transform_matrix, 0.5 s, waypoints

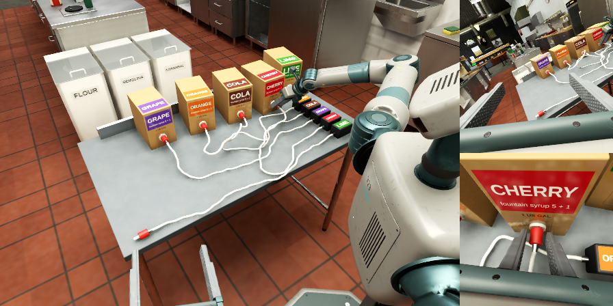R 275 -874 58, 47 -42 -77, -79 -59 -16, 37. L 548 104 312, 34 -94 -7, -91 -31 -28, 128. Base. Camera 391 416 881, 7 -74 -67, -100 -8 -2
right matrix: 0.387 -0.791 0.474 0.275 -0.689 -0.589 -0.421 -0.874 0.612 -0.163 -0.774 0.058; gripper: 0.037
left matrix: -0.242 -0.909 0.339 0.548 -0.161 -0.307 -0.938 0.104 0.957 -0.281 -0.072 0.312; gripper: 0.128
base: 0.000 0.000 0.000

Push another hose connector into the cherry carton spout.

right matrix: 0.419 -0.759 0.499 0.279 -0.664 -0.631 -0.401 -0.836 0.619 -0.163 -0.768 0.096; gripper: 0.041
left matrix: -0.242 -0.909 0.339 0.548 -0.160 -0.307 -0.938 0.103 0.957 -0.282 -0.071 0.312
